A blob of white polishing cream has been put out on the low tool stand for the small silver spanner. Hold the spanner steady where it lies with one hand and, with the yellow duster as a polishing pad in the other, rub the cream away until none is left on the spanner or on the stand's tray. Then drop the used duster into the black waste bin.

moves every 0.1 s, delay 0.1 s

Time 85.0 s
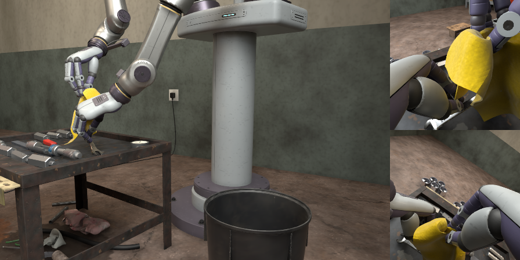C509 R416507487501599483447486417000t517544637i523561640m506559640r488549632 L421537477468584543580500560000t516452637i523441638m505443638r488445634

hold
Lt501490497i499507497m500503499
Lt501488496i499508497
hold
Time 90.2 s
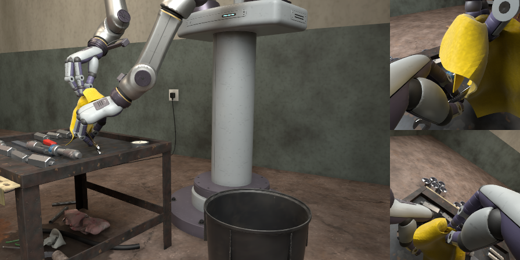C509 R416507487501599483447486417000t517544637i523561640m506559640r488549632 L421539478468584543580500560000t517454635i523442637m505443636r488446633

hold
hold
hold
hold
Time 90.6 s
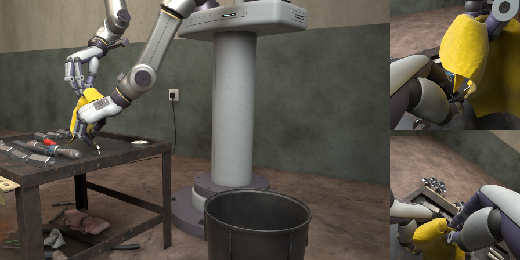C509 R416507487501599483447486417000t517544637i523561640m505559640r488549632 L421539478468584543580500560000t517454635i523442637m506443636r488446633

hold
Lt500493498
R501500502500500499500 L502500502499499499500
R503501506499501498500 L506499505498498498500
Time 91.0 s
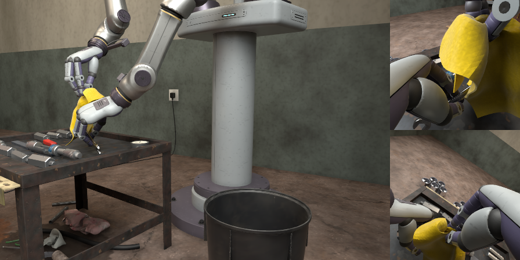C509 R416507487502599483447486417000t517544637i523561640m506559640r488549632 L421539478468584543580500560000t517454635i523442637m506443636r488446633

R503503508498502498500 L508499506496498497500i500506498
R503506508498503498500 L508501507494497495500
R503508508498502497500 L508503507494496494500m500501500
R502509508498502497500 L507504507494496494500
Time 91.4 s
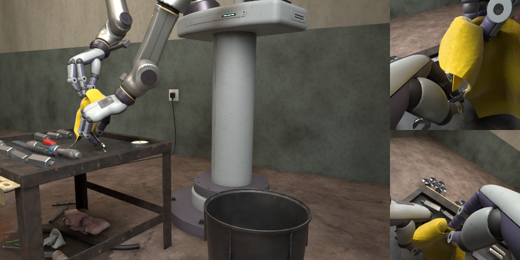C509 R418509490504598480444486419000t517544637i523561640m505559640r488549632 L425540481471589536577500563000t517455635i523442637m506443636r488446633

R502510508498502497500 L507504506493496494500
R502509507498502497500 L507504507493495493500i500507498
R501508506498502498500 L507504507493495493500
R501508506498503498500 L507504506494496494500m500501500
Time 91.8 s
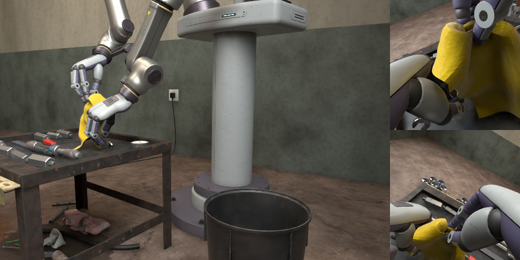C509 R419513493508597477441486421000t517544637i523561640m506559640r488549632 L428542483477594525573500569000t516455636i523443638m506444636r488446633

R501508506498503497500 L506505505494497495500
R501509506498502497500 L505507504495497495500t501492497
R500509504498502498500 L504508504496498496500
R500508502498502498500 L502507502
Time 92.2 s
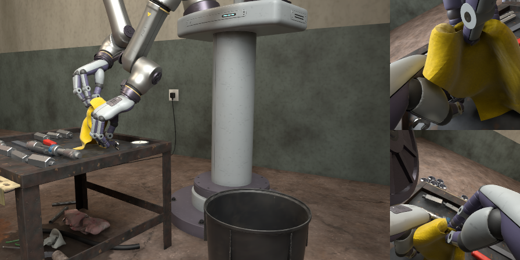C509 R419516495511596474437486423000t517544637i523561640m505559640r488549632 L430545485483597516569500572000t516455636i523443638m506444636r488446633

R500505501499502498500 L501506501t500496499i500503499
R500502500 Lt500500501i500501500r500499500
Lt500501500i500499500m500499500
Lt500501500i500498500m500498500r500498500
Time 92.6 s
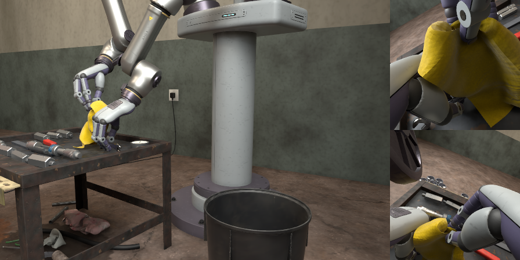C509 R419518496512595473435487425000t517544637i523561640m505559640r488549632 L431547485483597515569500572000t516456636i523442638m505444636r488445633

Lt500502499m500497500r500498500
Lt500503500i500497500m500496500r500497500
Lt500509500i501490500m500490501r499492499
Lt500512501i501488500m500487501r499488500
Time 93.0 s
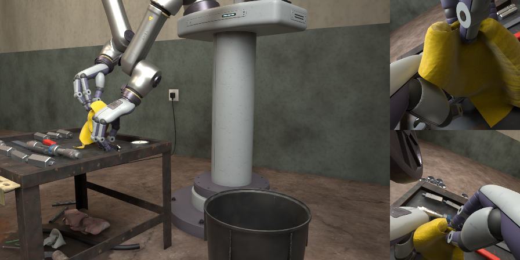C509 R419518496512595473435487425000t517544637i523561640m506559640r488549632 L431546485484597515569500572007t516460636i523437638m505438637r487440633

Li501490500m500489501r499490500
Lr499491501
hold
hold
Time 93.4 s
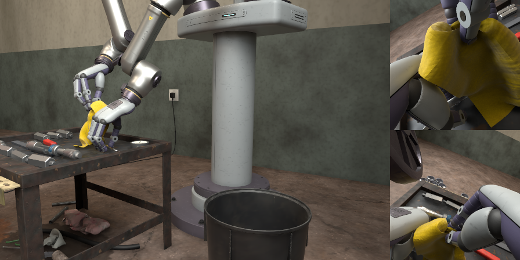C509 R419518496512595473435487425000t517544637i523561640m506559640r488549632 L431546485484597515569500572026t516470637i524427638m506427638r486428634

R500503500
R500510500
R500515500
R500515500
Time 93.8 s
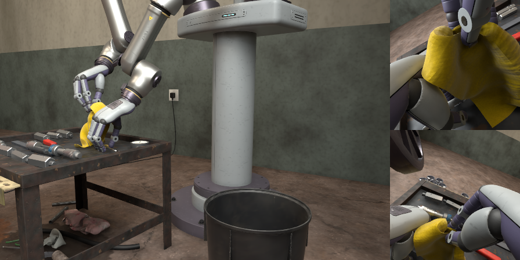C509 R419521496512595473435487425000t517544637i523561640m506559640r488549632 L431546485484597515569500572027t516470637i524427638m505427638r486427634

R500510500t503532485i498477490m500486493
Rt502524490i498481492m500489494r500501500
R500501500t502519493i499484494m500490495r500502501
hold
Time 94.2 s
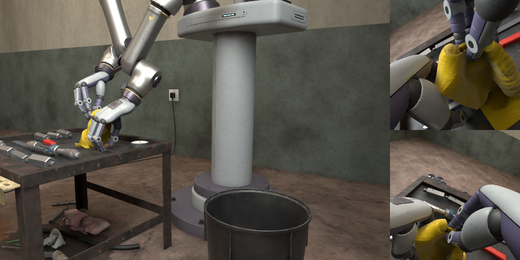C509 R419525496512595473435487425000t517544637i523561640m506559640r488549632 L431546485484597515569500572027t516470637i524427638m505427638r486427634

hold
hold
hold
hold
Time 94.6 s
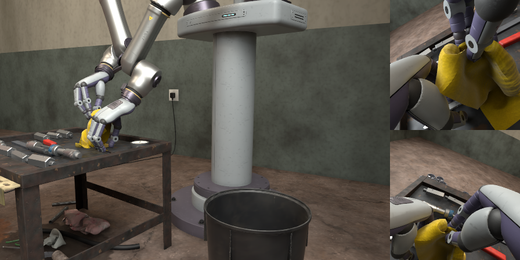C509 R419525496512595473435487425000t517544637i523561640m505559640r488550633 L431546485484597515569500572027t516470637i524427638m505427638r486427634

R496498502500497497500 L499497499
R492496504501494495500 L498495498
R489495505501492494500t502521492i499483494 L496493497
R491496504501493495500t502520493i499484494 L495494498
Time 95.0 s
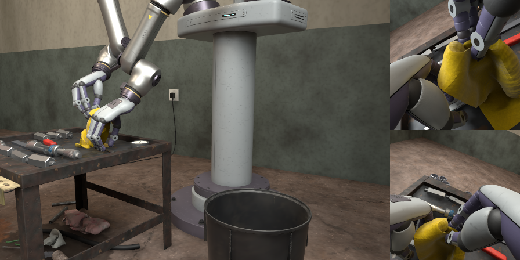C509 R418524497518595475439490421000t517544637i523561640m505559640r488551633 L430545485483597515569500572027t516470637i524427638m506427638r486427634

R494497503501496497500t502521492i499483494 L496497499
Rt502520492i499484494
Rt502520493 L500500500
Lt500496500i500504500m500503500r500503500
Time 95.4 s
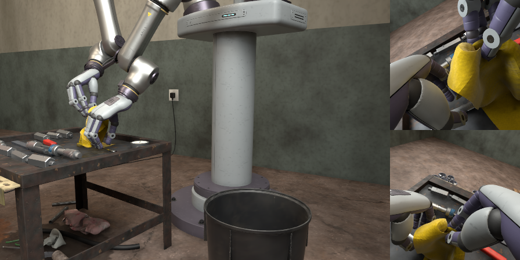C509 R416523498523595477443494418000t517544637i523561640m506559640r488551633 L429544484483597515569500572027t516470637i524427638m506427638r486427634

Lt500494500i499509500m500508500r501508500
Li499506500m500510500r500505500
Lt500495500i499506500m500505500r500505500
Lt500496500i500504500m500503500r500504500
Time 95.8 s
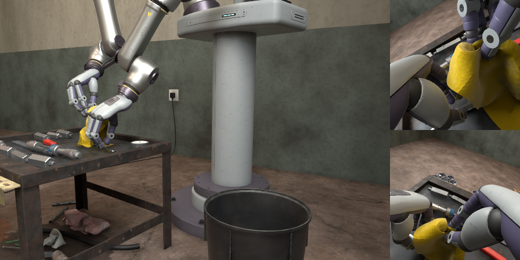C509 R416523498523595477443494418000t517544638i523561640m506559640r488551633 L429544484483597515569500572013t516464637i524434638m505436638r487433634

Lt500496500
Lt500497499i500503499m500502500r500502500
Lt501489496i499507497m500504498
L500500501t500499500i500500499m500501500
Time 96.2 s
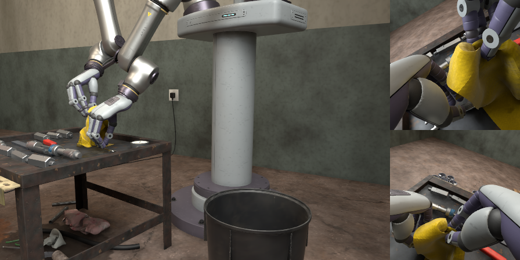C509 R416523498523595477443494418000t517544638i523561640m506559640r488551633 L429544484483597515569500572005t517459636i523439638m506438638r487437634

L496500504i500498501m500499501
L492501508m500498501
L491501509
L491501509
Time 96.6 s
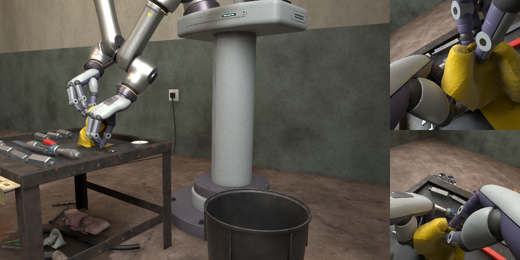C509 R416523498523595477443494418000t517544638i523561640m505559640r488551633 L427544487484597515569500572004t517459636i523438638m505438638r487437634

hold
L498501502
L499500500
hold
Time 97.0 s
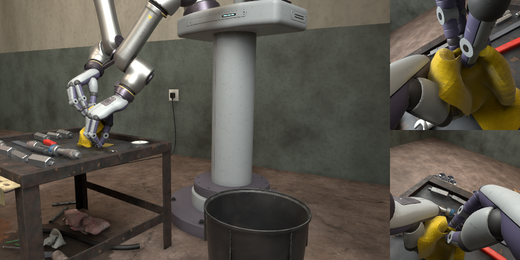C509 R416523498523595477443494418000t517544638i523561640m506559640r488551633 L425544488483597515569500572005t517459637i523438638m506437638r487437634

hold
hold
hold
R500498500
